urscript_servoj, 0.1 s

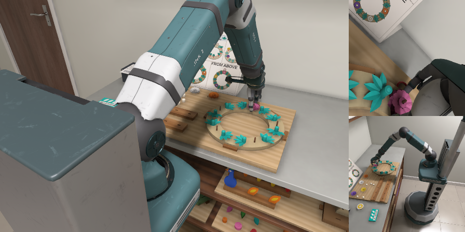R joints 5 51 90 2 -6, 712 -47 51, 0 -7 -100, 100 0 0, 28, tips 15 17 124, 15 76 125, 6 45 65. Torso joints 642. Base. Camera -195 -259 595, 69 46 -56, 54 -84 -3
servoj([0.0893, 0.8882, 1.5671, 0.0392, -0.1102])
rq_move(180)
set_thumb([0.015, 0.017, 0.124])
set_index([0.015, 0.076, 0.125])
set_middle([0.006, 0.045, 0.065])
set_torso([0.642])
set_base([0.000, 0.000, 0.0000])

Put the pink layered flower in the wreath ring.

servoj([0.0896, 0.8892, 1.5666, 0.0392, -0.1104])
rq_move(167)
set_thumb([0.015, 0.013, 0.125])
set_index([0.015, 0.080, 0.125])
set_middle([0.006, 0.045, 0.064])
set_base([0.000, 0.000, 0.0003])
